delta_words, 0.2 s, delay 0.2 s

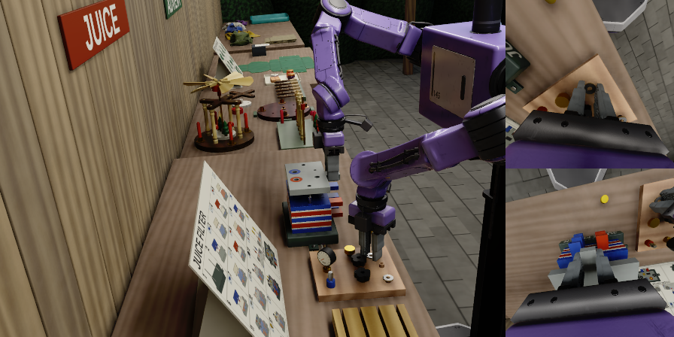R 160 547 1185, -1 100 0, 2 0 -100, 26. L 222 668 994, 0 100 -1, 72 -1 -70, 21. Base. Camera 1548, -3 40 92, 100 8 0

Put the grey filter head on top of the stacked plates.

R right 1 down 16 tipaway 0 close 26 L right 0 close 21 B500500500
